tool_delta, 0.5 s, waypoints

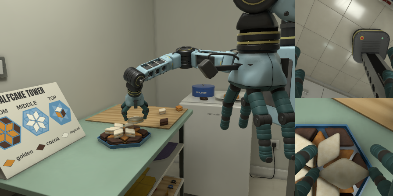R -70 312 1082, -5 87 49, 99 -1 13, 69, tips 19 -43 131, 19 43 132, -19 44 131, -19 -44 131. L 167 149 372, 0 100 0, -12 0 99, 112, tips 19 66 131, 19 -66 131, -19 -66 131, -19 66 131. Base. Camera 419, -1 21 98, 100 4 0

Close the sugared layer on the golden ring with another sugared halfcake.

R476495531500499502501t500500500i500500500m500493500r500506500 L499501500 B500500500
